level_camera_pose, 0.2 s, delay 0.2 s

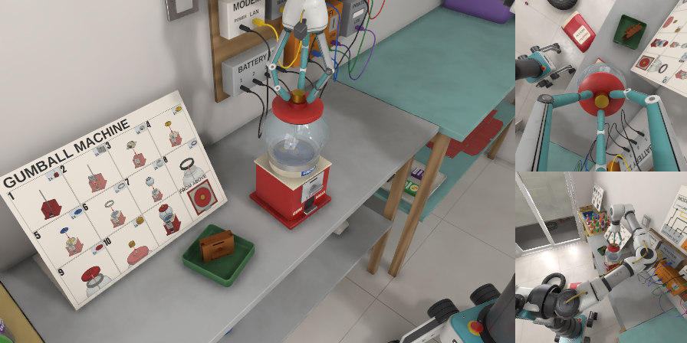R 88 485 769, 0 100 0, -76 0 65, 40, tips 0 -26 199, 23 13 199, -23 13 199. Base. Camera 802, 0 68 74, 100 0 0
R522621442500600500424500565040t500500500i500500500m500500500 B500500500

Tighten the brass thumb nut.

R522621442500600500403500477024t500509500i492495500m509495500
